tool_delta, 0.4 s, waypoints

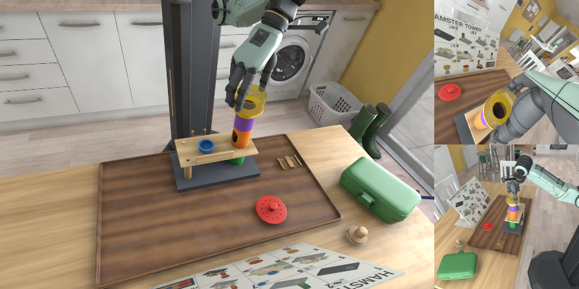R 120 361 527, 0 100 1, -68 1 -73, 98, tips 19 -2 149, 31 115 150, 8 115 150, -13 48 79. Base. Camera 659, 6 73 68, 100 -9 0

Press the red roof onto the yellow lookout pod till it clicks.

R556516479498501501501t500501500i500498500m500499500r500500500 B501500500
